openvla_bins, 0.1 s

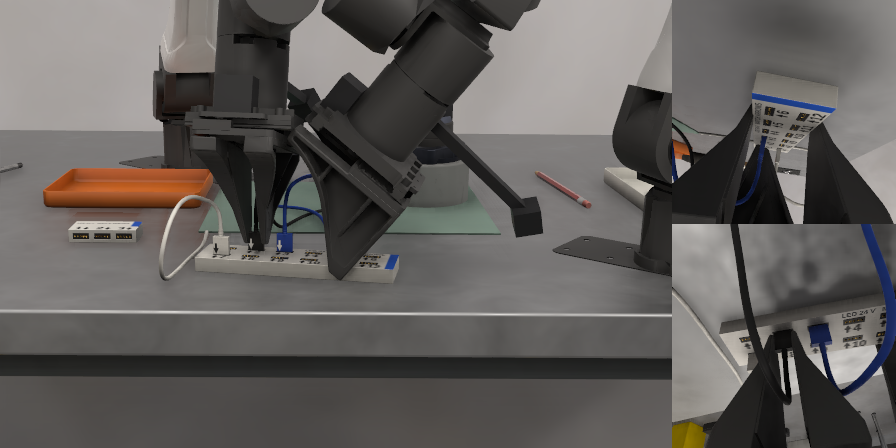R -65 4 778, -6 100 0, 99 5 -16, 12. L 10 26 756, -61 72 34, -21 27 -94, 39. Camera 230, 1 -97 -25

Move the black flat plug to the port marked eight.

128 127 128 128 128 128 6 128 128 128 128 128 128 100
